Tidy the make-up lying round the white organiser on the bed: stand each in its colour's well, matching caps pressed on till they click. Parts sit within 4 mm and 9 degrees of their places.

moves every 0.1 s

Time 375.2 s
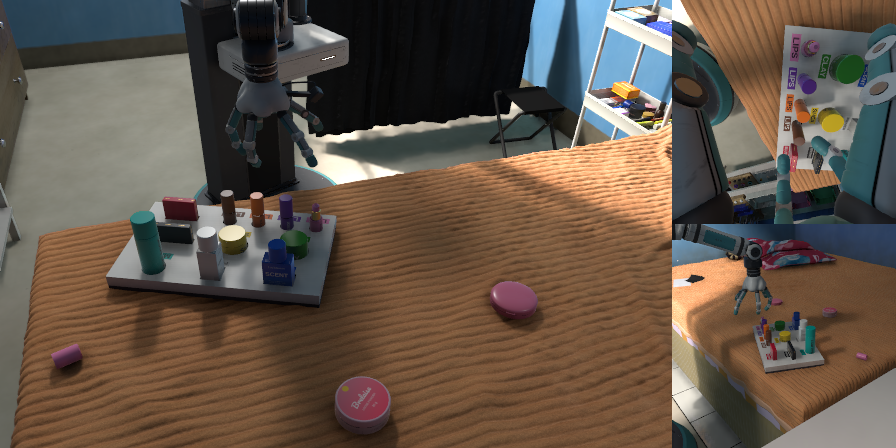C536 R466642503500600500416500446124t500381627i612464629m527536647r473536646l405469641e459550603

B520445500
B522441500
B523438500
B523437500
B523438500
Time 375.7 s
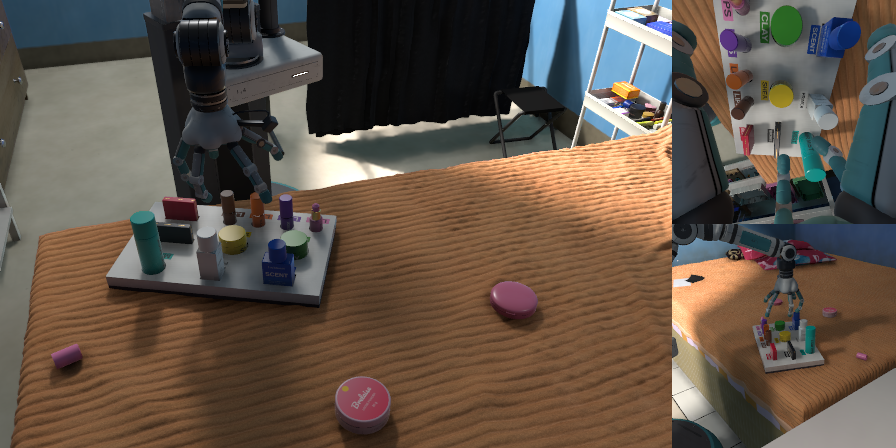C536 R447642473500600500416500446124t500381627i612464629m527536647r473536646l405469641e441550573

B523440500
B521443500
B519448500
B517454500
B515460500
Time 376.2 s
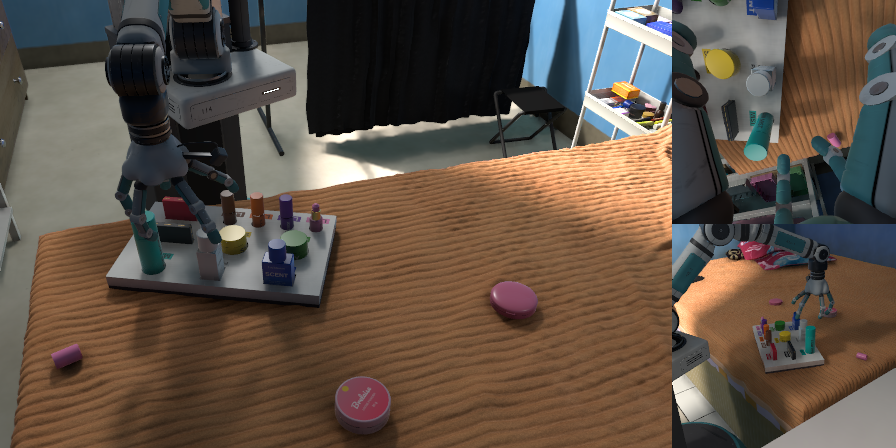C536 R431642446500600500416500446124t500381627i612464629m527536647r473536646l405469641e424550546

B511468500
B508478500
B505487500
hold
hold
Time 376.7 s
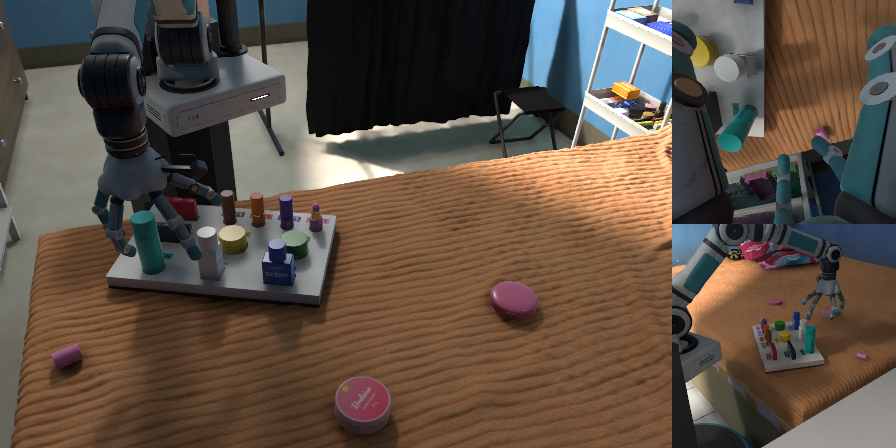C536 R426642439500600500416500446124t500381627i612464629m527536647r473536646l405469641e418550536

hold
hold
hold
hold
hold
R497497498
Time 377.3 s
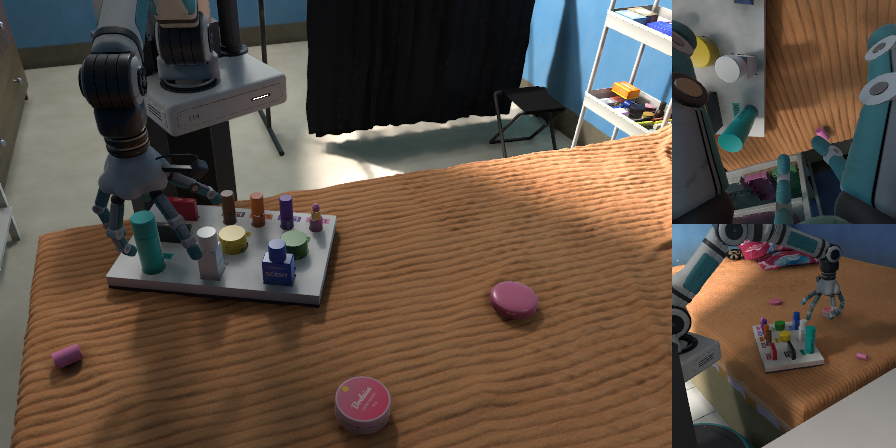C536 R426642439500600500416500446124t500381627i612464629m527536647r473536646l405469641e418550536

R493496493
R486502484
R479511476
R472522471
R467530469
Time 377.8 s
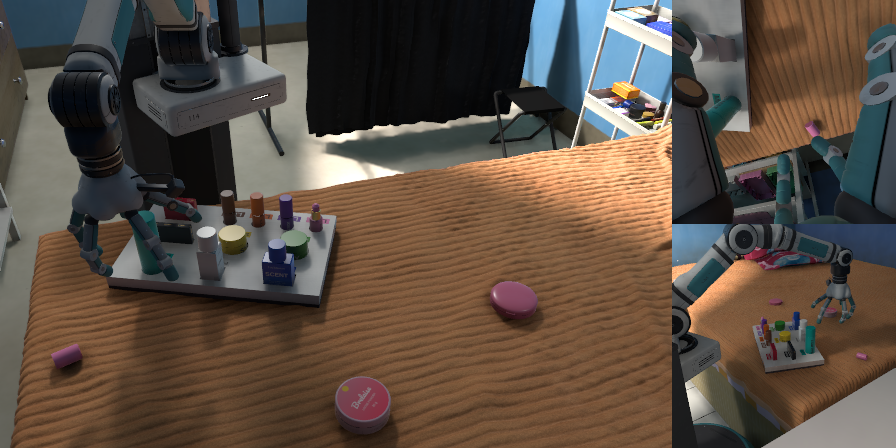C536 R417647428500600501416500446124t500381627i612464629m527536647r473536646l405469641e414559527

R465536472
R466538476
R472536482
R480532489
R488523495
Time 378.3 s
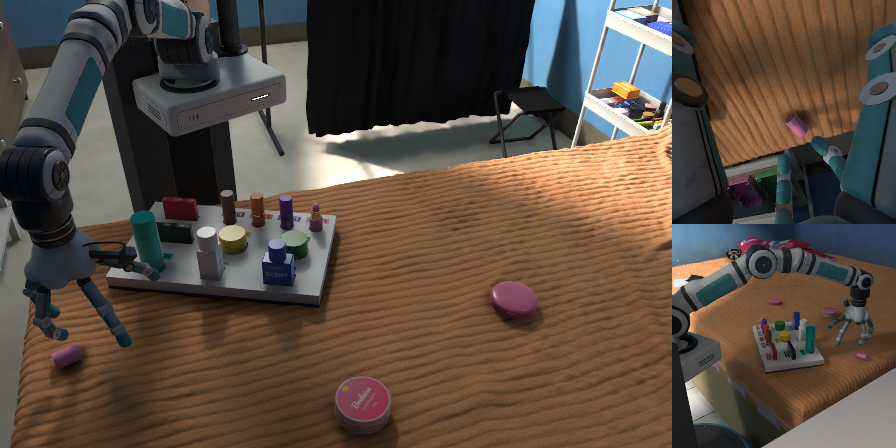C536 R401667416500600501416501446124t500381627i612464629m527536647r473536646l405469641e407577514

R494514498
R498505500
hold
hold
hold
hold
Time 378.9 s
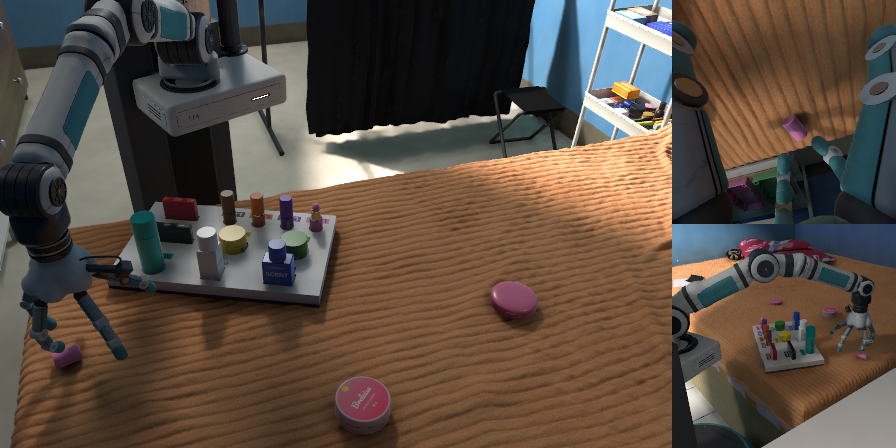C536 R399671416500600500416500446124t500381627i612464629m527536647r473536646l405469641e407580513

hold
hold
R501498502
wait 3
Rl487496491
Rl486495490
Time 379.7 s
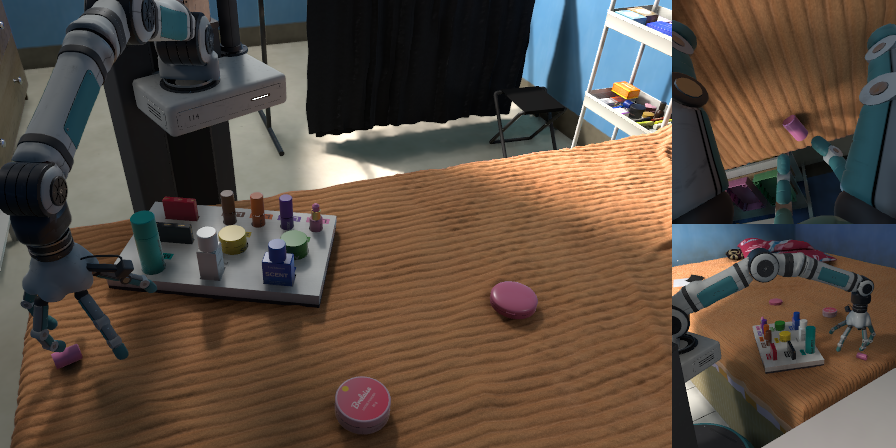C536 R399671416500600500416500446124t500381627i612464629m527536647r473536646l399468638e407579513

Rl487495490
Rl492497493
hold
hold
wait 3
R499503501
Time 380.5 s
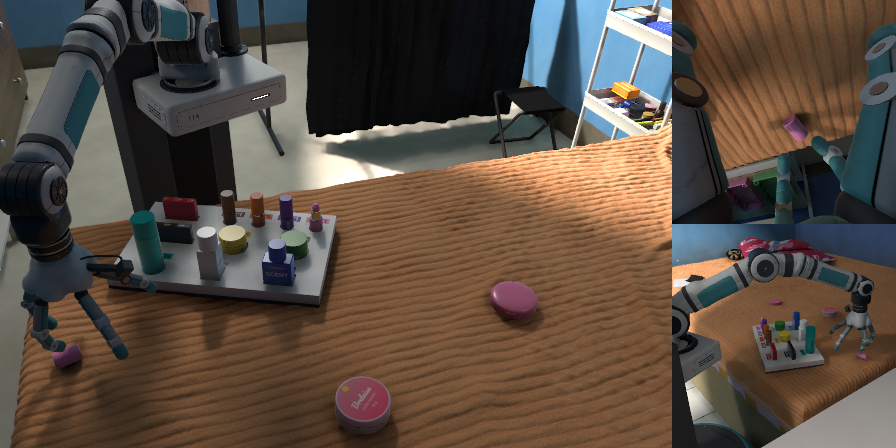C536 R399671416500600500416500446124t500381627i612464629m527536647r473536646l388464629e407579513

R499508501
R499515501500499500500
R499520500499498500500
R499519500
R499515501
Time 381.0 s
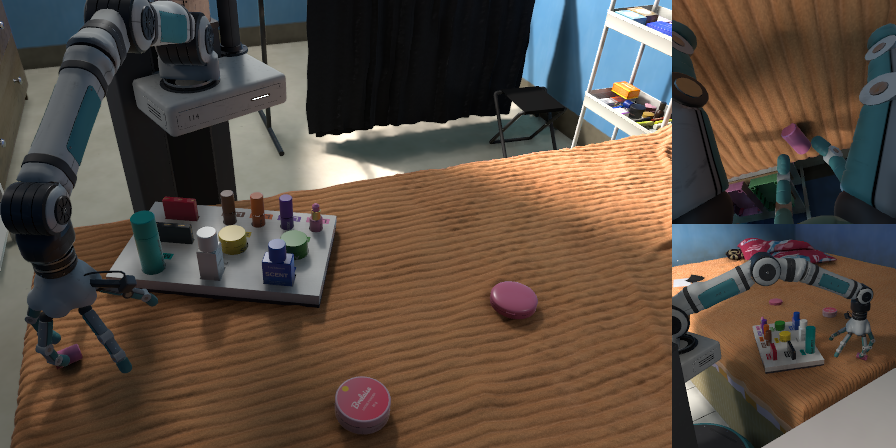C536 R399680416500600500417500444124t500381627i612464629m527536647r473536646l388464629e406583512

R500510501
R500507501
hold
hold
hold
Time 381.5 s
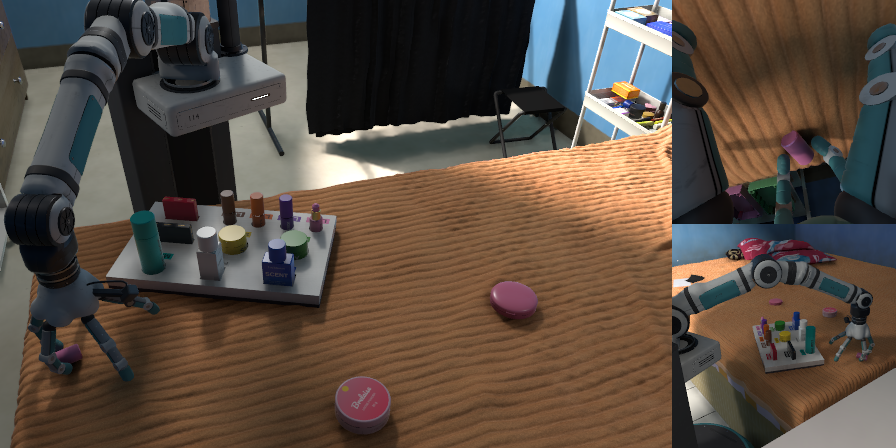C536 R399683416500600500417500444124t500381627i612464629m527536647r473536646l388464629e406585511

Rm493491500r507491500
hold
Rm493491500r507492500
hold
hold
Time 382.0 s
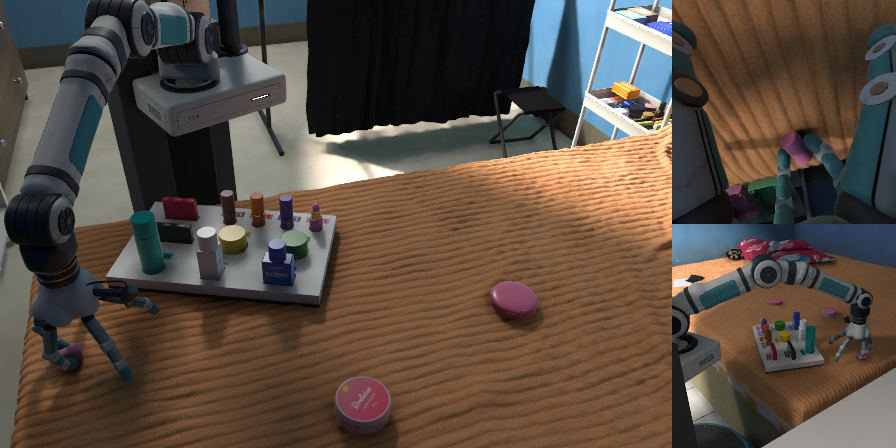C536 R399683416500600500417500444109t500381627i612464629m520527647r480527647l388464629e406584511

Rm498498500r502498500
Rr503497499
Rm497498499r503496499
Rr504497499
Rm496499498
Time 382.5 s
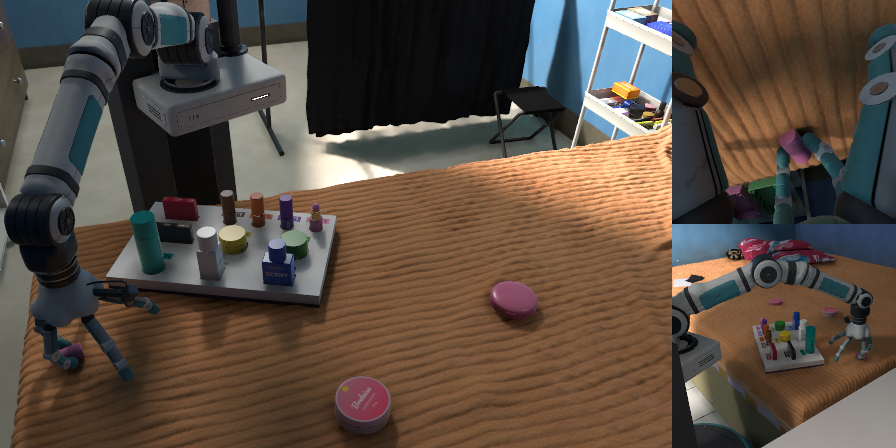C536 R399683416500600500417500444106t500381627i612464629m520525647r481524647l388464629e406584511

Rr504500499
hold
hold
R500496501
R500491501
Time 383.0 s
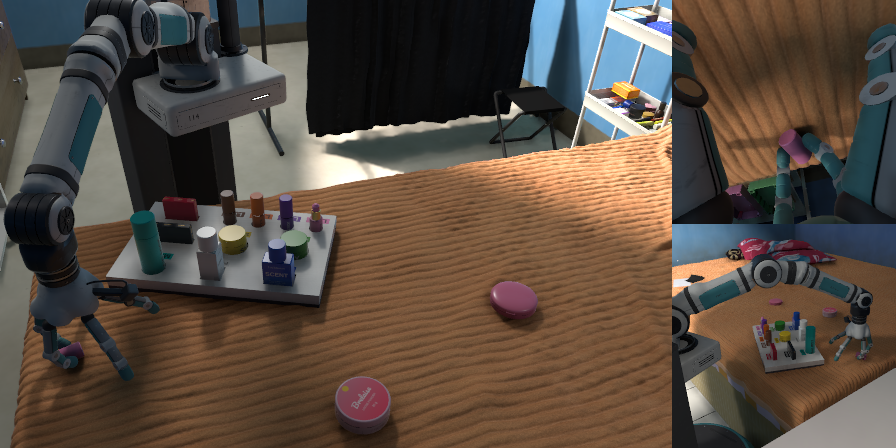C536 R399683416500600500417500444106t500381627i612464629m519525646r481525646l388464629e406584511

R500486501
R500481501
R500473501
R501466501
R501459501
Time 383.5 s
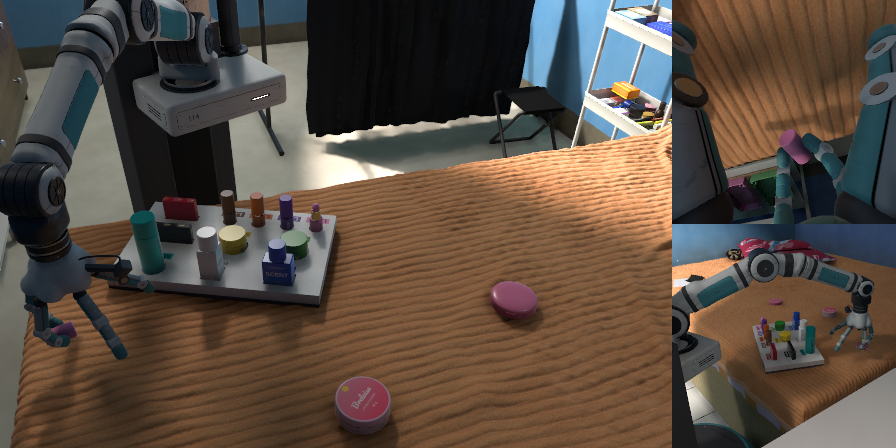C536 R399669416500600499417500444106t500381627i612464629m519525646r481525646l388464629e407579513

R500456501
R500456501
R500461501
R500471501
R500482501
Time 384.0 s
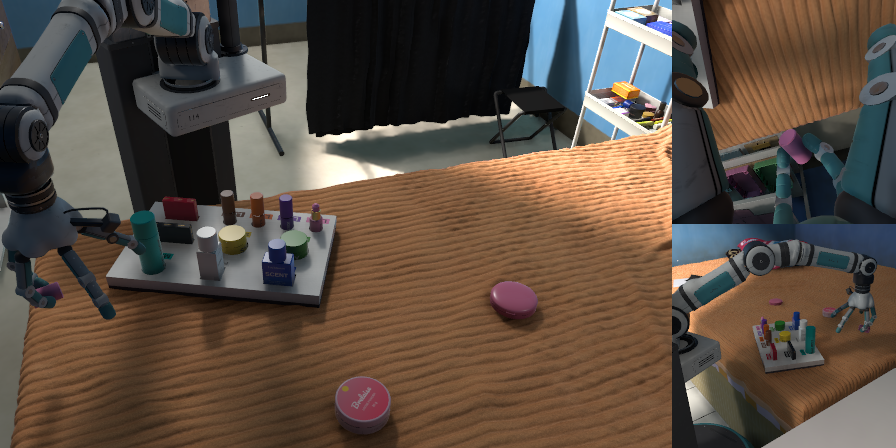C536 R399650416500600499417500444106t500381627i612464629m519525646r481525646l388464629e407573517

R500491501
hold
R500499502
hold
B499501500
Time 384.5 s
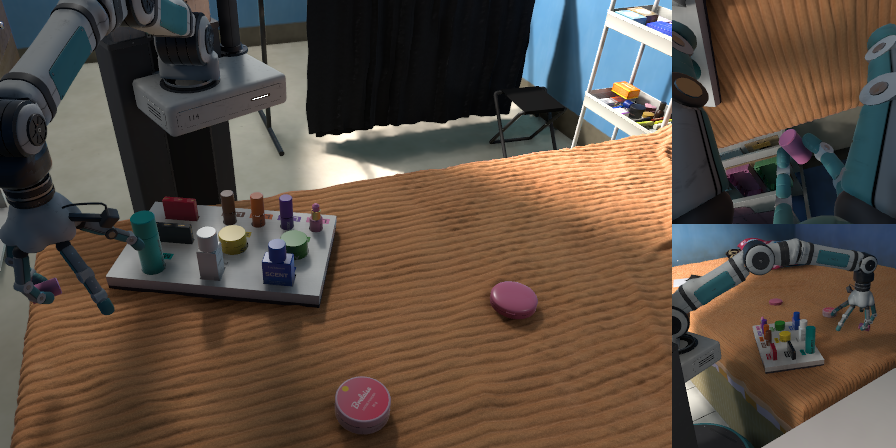C536 R399648416500600500417500444106t500381627i612464629m519525646r481525646l388464629e407573517

B495506500
B487514500
B477524500
B469533500
B464539500
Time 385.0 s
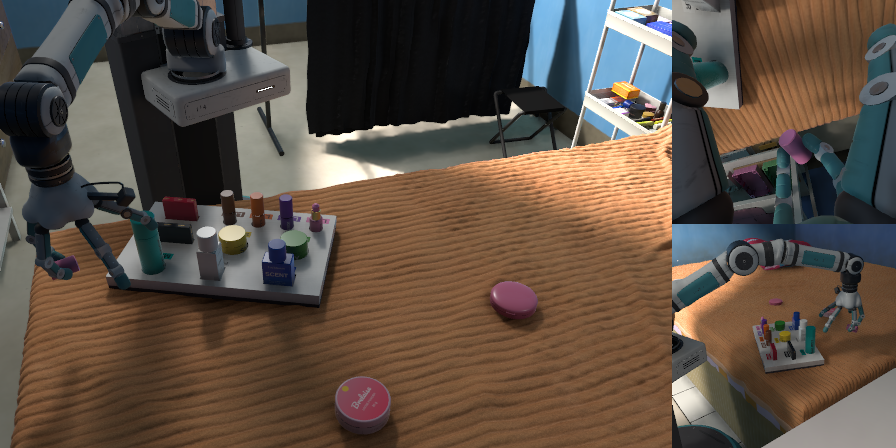C536 R401648432500600500417500444106t500381627i612464629m519525646r481525646l388464629e409572530

B460543499
B459544499
B460543500
B464539500
B469534500
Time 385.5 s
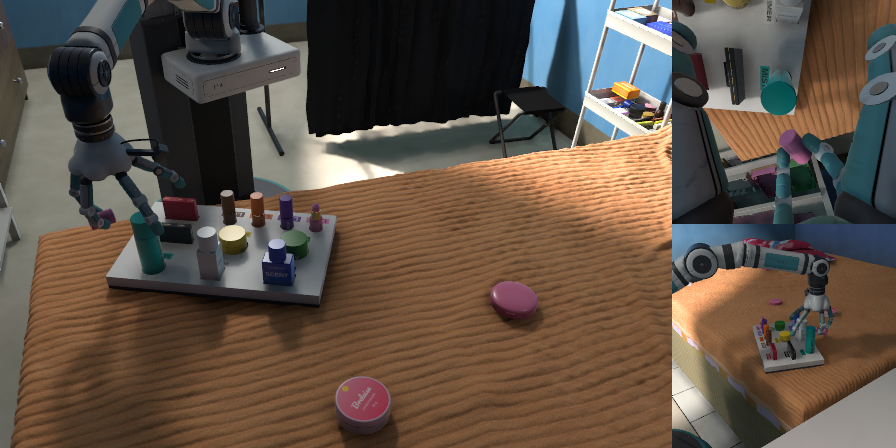C536 R406648463500600499417500444106t500381627i612464629m519525646r481525646l388464629e414573561

B476526500
B485516500
B494506500
hold
hold
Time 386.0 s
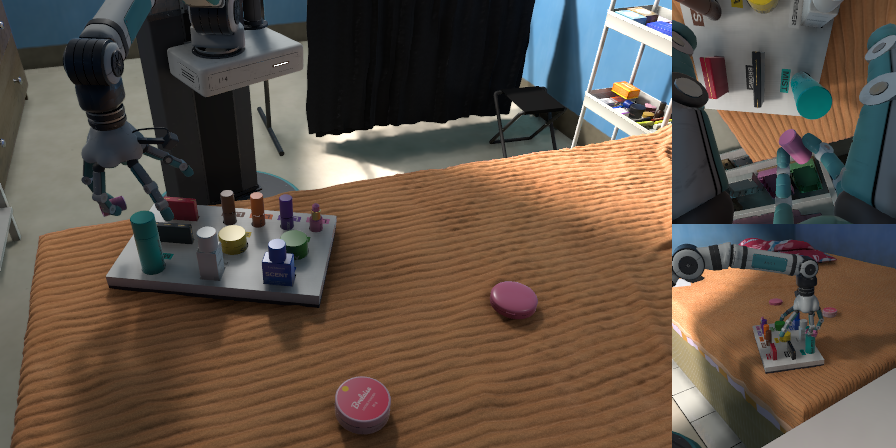C536 R407649471500600499417500444106t500381627i612464629m519525646r481525646l388464629e416573572

hold
hold
hold
hold
hold
R501495505500498501500
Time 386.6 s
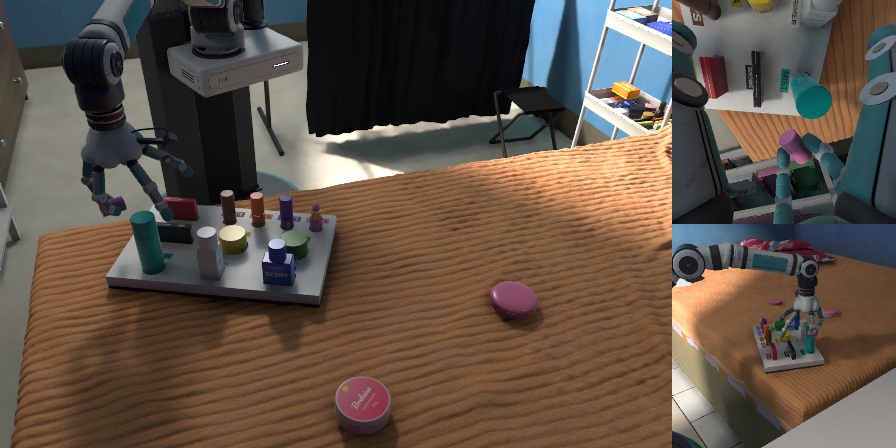C536 R407648471500600500417500444106t500381627i612464629m519525646r481525646l388464629e415573572

R501492509501496503500
R502492513502491508500
R503496516504485512500
R504498517505480514500
R503499517506477516500
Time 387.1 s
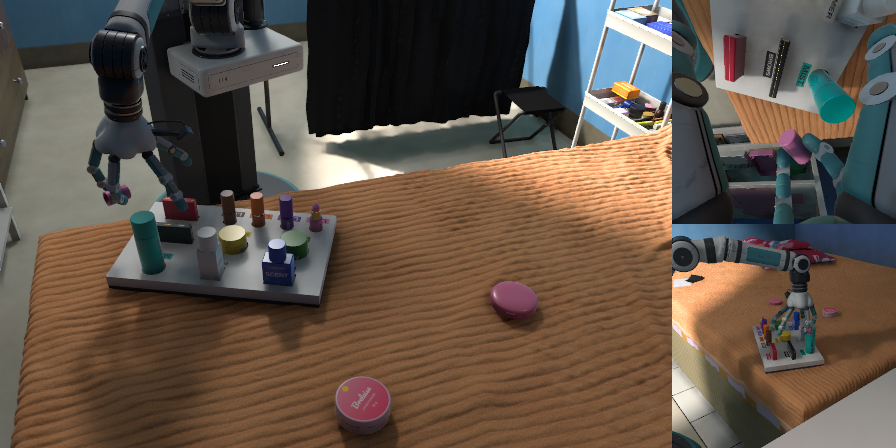C536 R408646478484599503432491427106t500381627i612464629m519525646r481525646l388464629e420566576

R504498516507476517500
R504498514508476517500
R503497512508476517500
R504496510508476517500
R506494508508477517500
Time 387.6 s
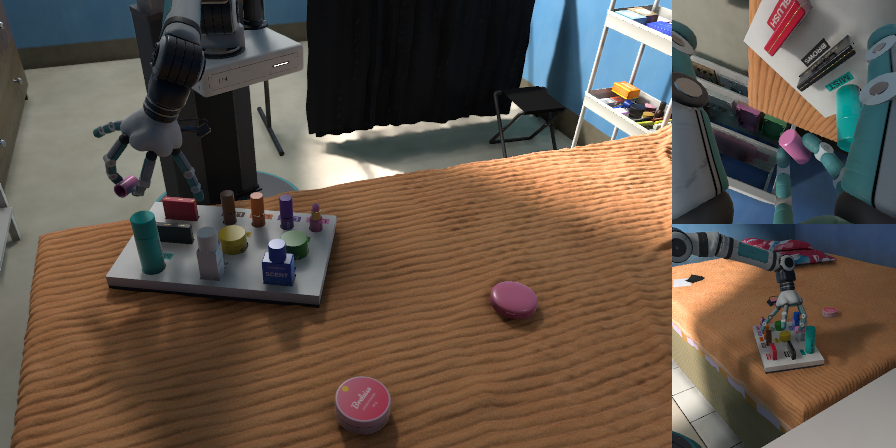C536 R409645484452588501476489403106t500381627i612464629m519525646r481525646l388464629e429561581

R507494506509477517500
R507493504509476517500
R509492503509476517500
R511492502509477517500
R513492501509478517500
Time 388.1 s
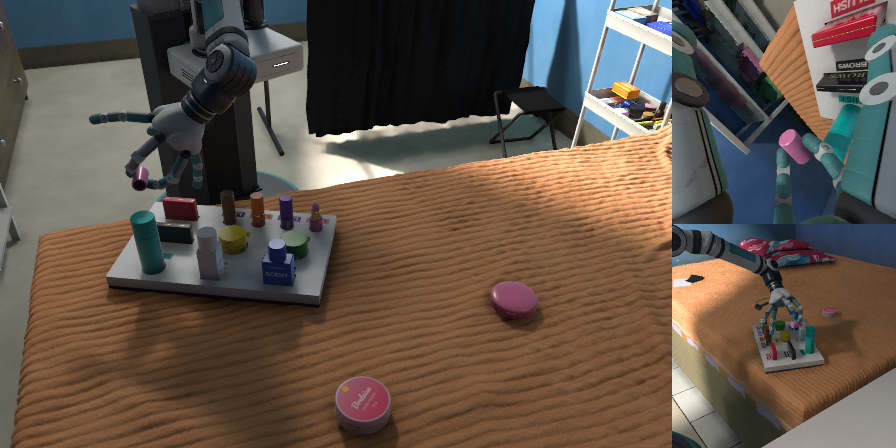C536 R413641486428569487523506403106t500381627i612464629m519525646r481525646l388464629e437557585

R515491500509478517500
R517491499509477518500
R519491498510477518500
R521491498510478518500
R524492498509478518500
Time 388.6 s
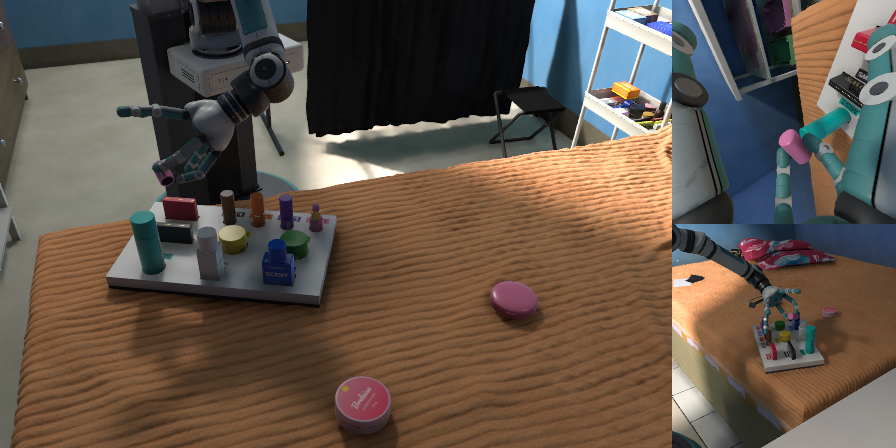C536 R423636484419547464554536424106t500381627i612464629m519525646r481525646l388464629e443555589

R526493498508478519500
R529494498508479519500
R531495499508479519500
R534496500508478520500
R536497501508479520500
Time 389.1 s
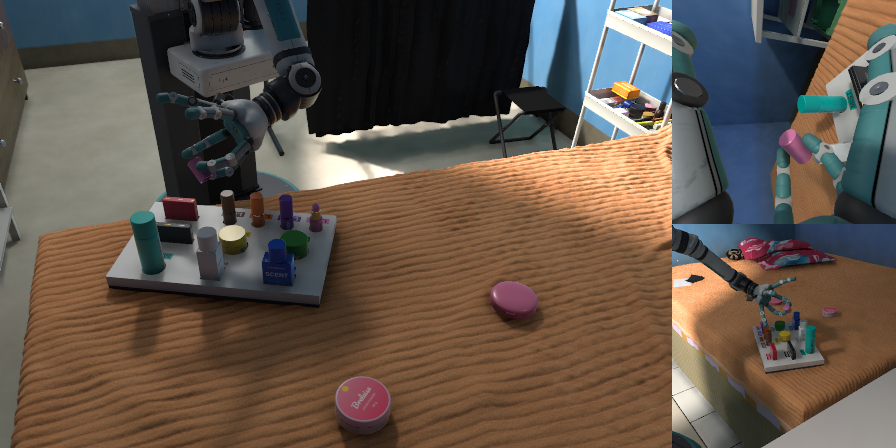C536 R440633482426526437560568458106t500381627i612464629m519525646r481525646l388464629e450554593

R537499502507479520500
R539501504506479520500
R541503506506479520500
R543505508506480520500
R543508511505480520500
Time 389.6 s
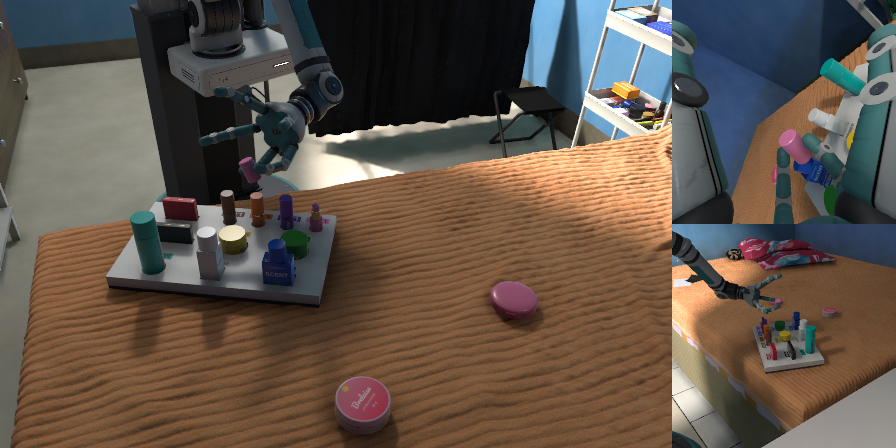C536 R463634483449511415538592489106t500381627i612464629m519525646r481525646l388464629e456554597

R544512513504480520500
R544517515503480519500
R542521517503480518500
R534524516502483515500
R525525514501487511500
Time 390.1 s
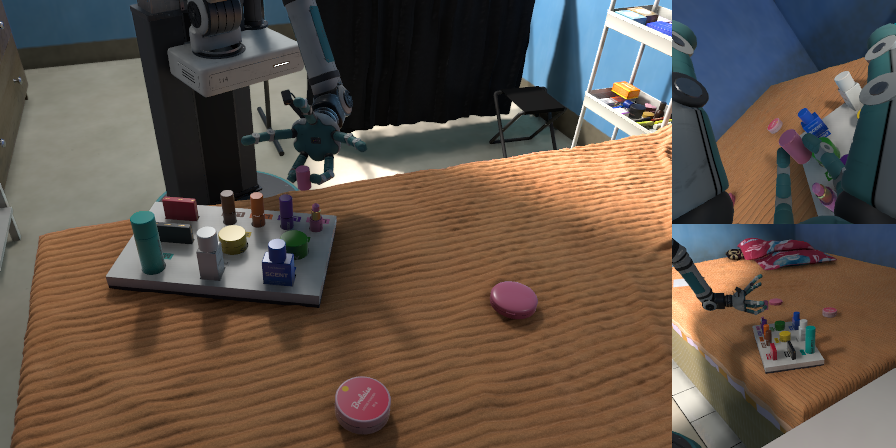C536 R488644491480504402505600503106t500381627i612464629m519525646r481525646l388464629e463557598

R514522509501492506500
R505516505501497503500
R500507502500499501500
hold
hold
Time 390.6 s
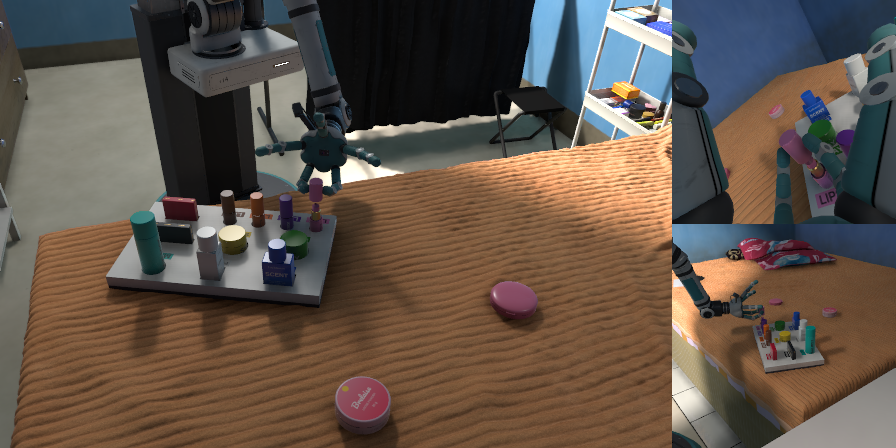C536 R492651494487503401498600504106t500381627i612464629m519525646r481525646l388464629e466561596

R499499500
hold
R498500499
hold
R498499499
hold
R499499500
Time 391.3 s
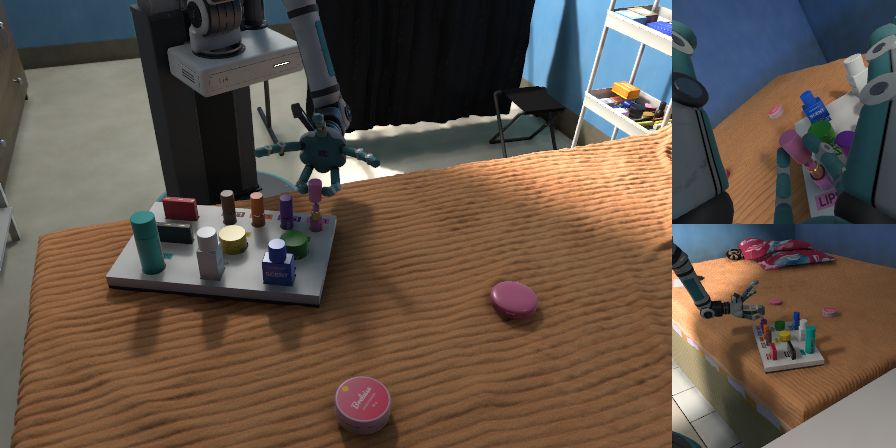C536 R492651493487503401498600504106t500381627i612464629m519525646r481525646l388464629e466561596

hold
R499502500500500499500
R499506501
R499510501
R499512500
R499513500
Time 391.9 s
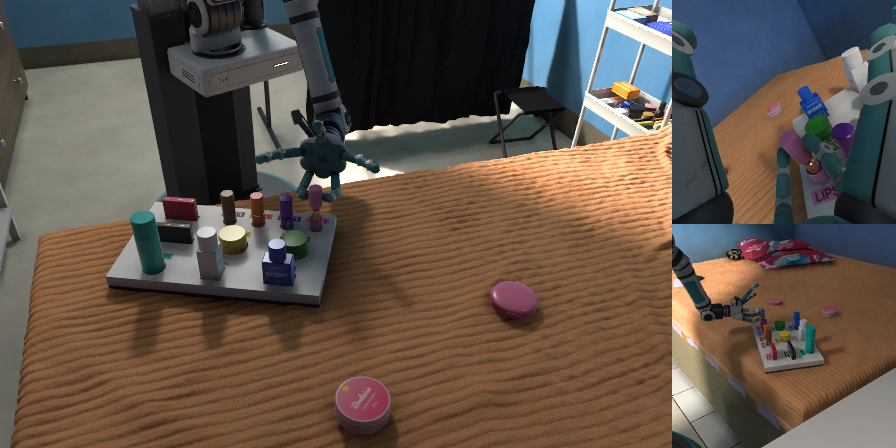C536 R492655493487504401499600504106t500381627i612464629m519525646r481525646l388464629e467564594

R499513500
R499512501
R499511501
R499508500
hold
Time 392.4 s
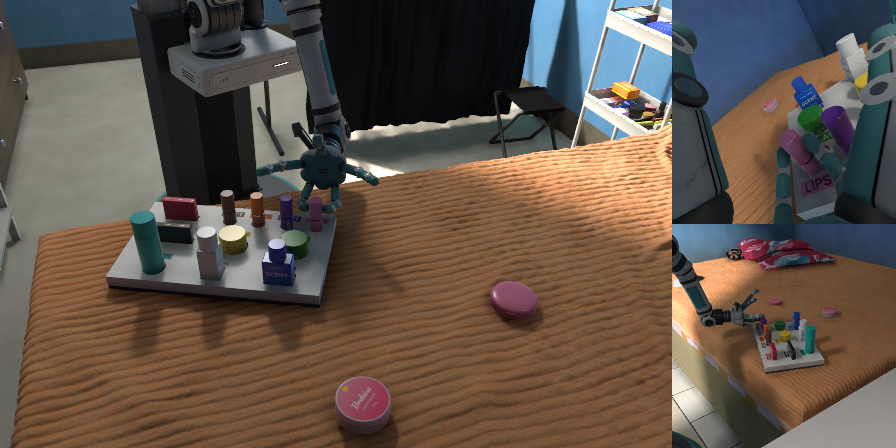C536 R492662494487503401499600504106t500381627i612464629m519525646r481525646l388464629e470569591

hold
hold
Rm507509500r493509500
Rm506508499r494508499
Rm505507498r495507498
Rm505508500r494508500
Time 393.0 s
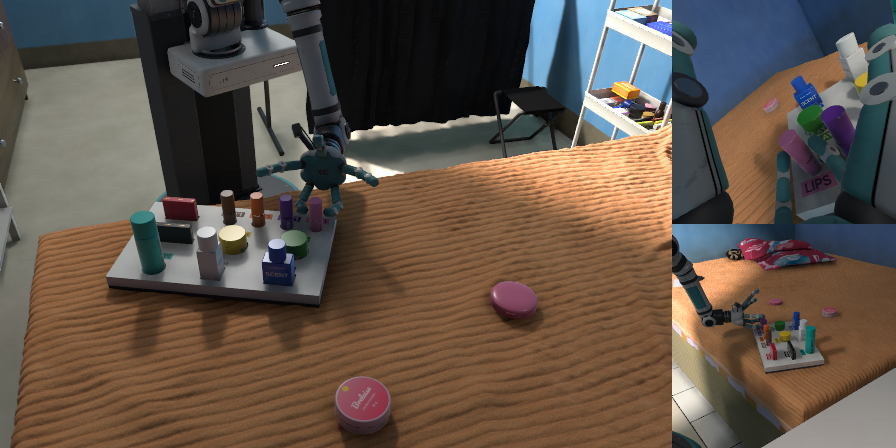C536 R492662493487504401499600504117t500381627i612464629m524532645r476531645l388464629e470569591

Rm503505501r497505501
Rm501503502
Rr500501501
hold
Rr501500500
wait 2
R500496506t500533520i470509517m499499500r501499500l529510517
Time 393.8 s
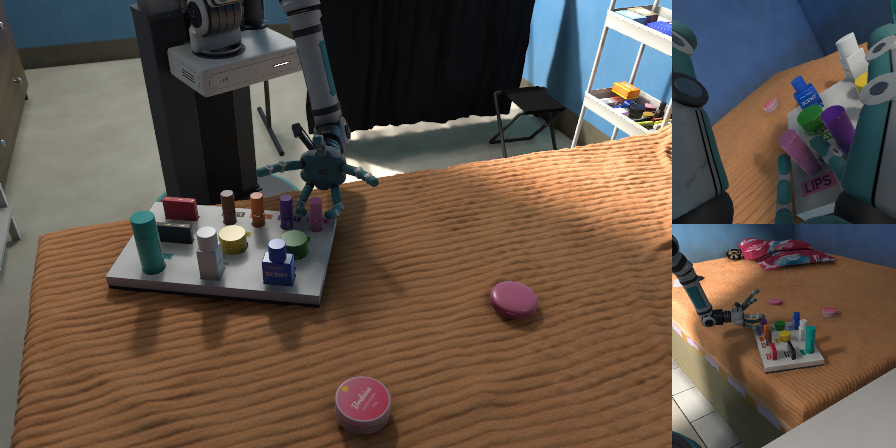C536 R492662494487504401499600504123t500381627i612464629m526536646r474537646l389464629e470569591

R501492512t500536520i467511517l533511517
R501487517t500534515i468510514l532511514
R500482519500502499500t500520504i480507505l520506505
R494472516500507496500t500513500i486504501l514504501
R484466511500513492500t500512500i488504500l512504500
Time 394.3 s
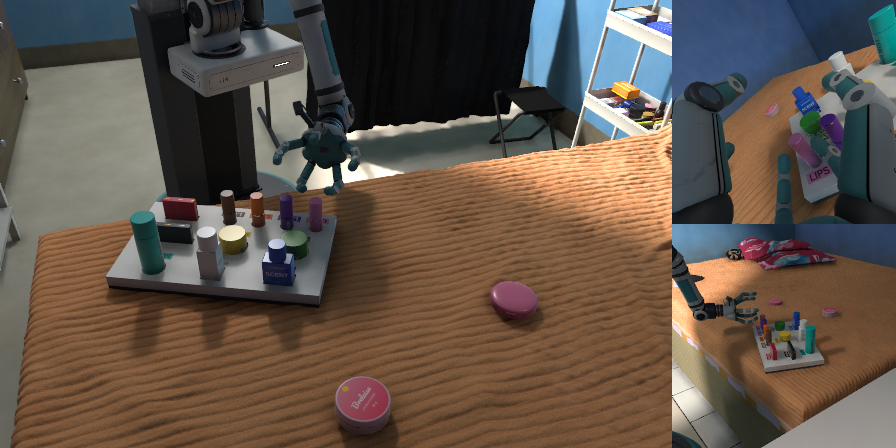C536 R490651502480504402503600503092t500425647i572477646m526535646r474536646l428477646e469561598

R474468504500519488500t500511500i489504500l511504500
R467474499500523486500t500511500i489504500l511504500
R465482498501525484500t500511500i489504500l511504500
R466488498501526482500t500511500i488503500l511504500
R470494500501525481500t500511500i489503500l511504500
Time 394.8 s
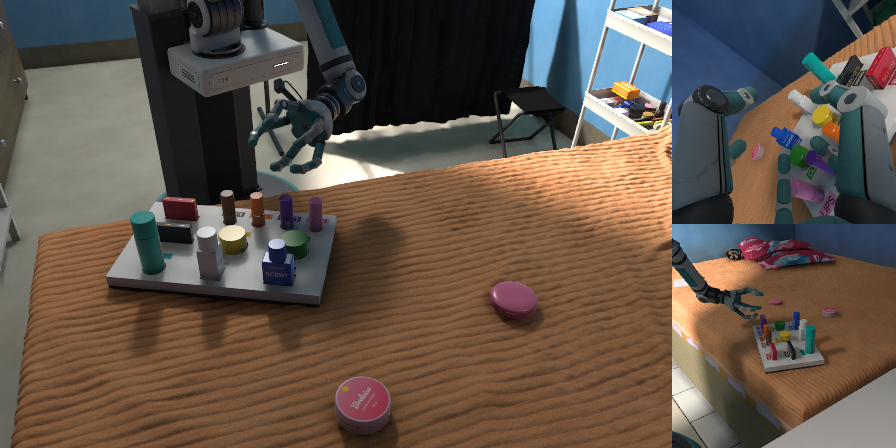C536 R472641503443517419533594497081t500442647i555482646m526535646r474536646l444482646e463554603

R473497501502524481500t500511500i488503500l512503500
R477500503502524481500t500512500i489504500l512503500
R482504504502524480500t500504500i495502500m497495499r503495499l505501500
R487507504503523479500t500514497i481506496m488483494r512483494l519506496
R492507503503522479500t500502500i499500500m501501500r499501500l501501500
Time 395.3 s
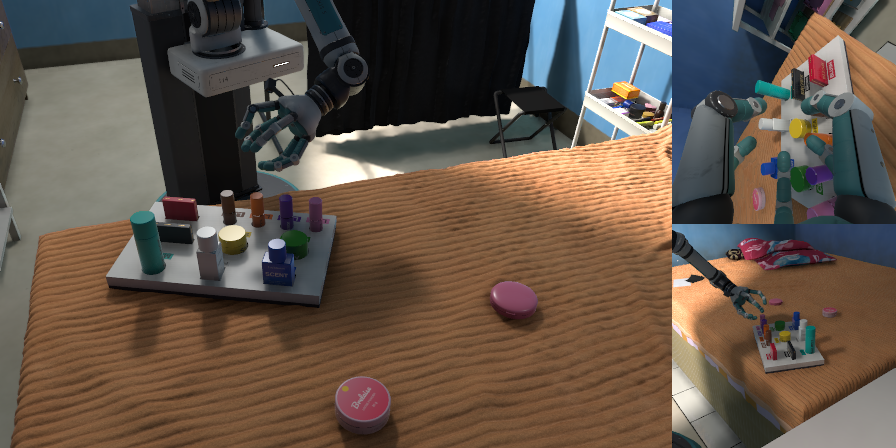C536 R462644505426546451561576479057t500458646i539487645m520527644r480527644l461487645e459553600

R497507503503521479500t500502500i498501500m502502501r499502501l502501500
R502508503503521478500t500497501i505499502m507510503r493509503l495499502
R507508501502521477500
R511508499502520476500
R516506497502519476500m501501500
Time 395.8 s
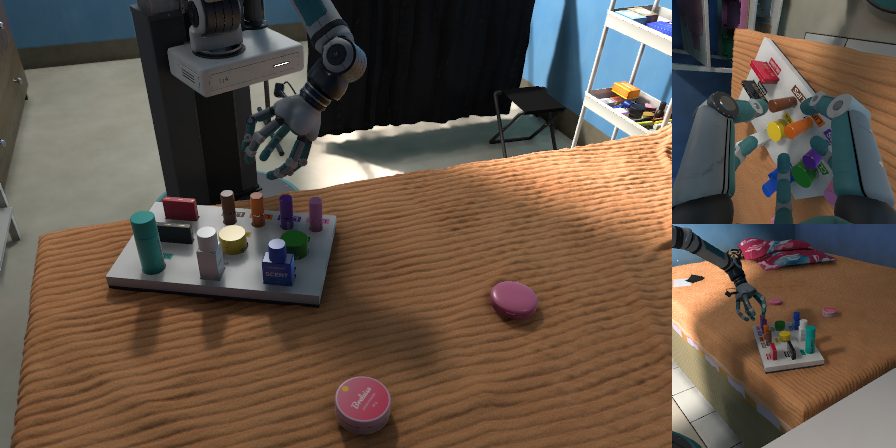C536 R466650507439577481575548454071t500457646i542487647m526535647r474535647l458487647e456555596

R520504494502519476500
R524503491502518475500r500501500
R526501487502517475500
R528500484502517475500
R529501481501516475500
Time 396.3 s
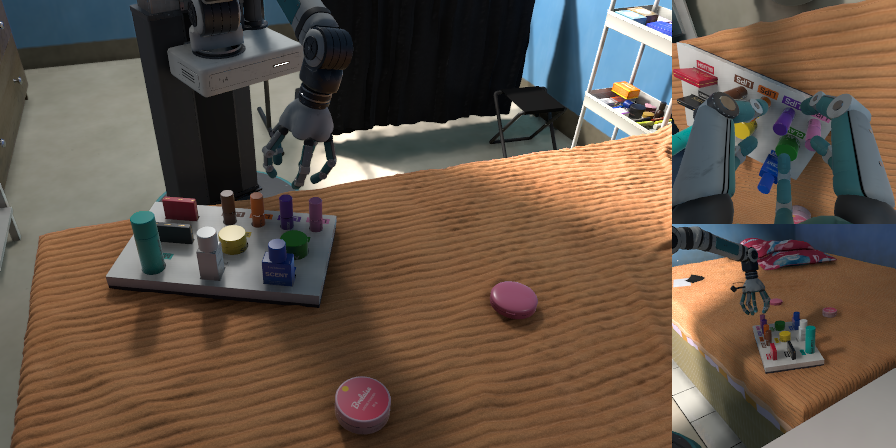C536 R482652500477597498570515430072t500457646i542487647m526535646r474535647l458487647e453559589

R526506479500514477500
R522510480500511481500
R513513486500507489500
R506512493500503495500
R501507498
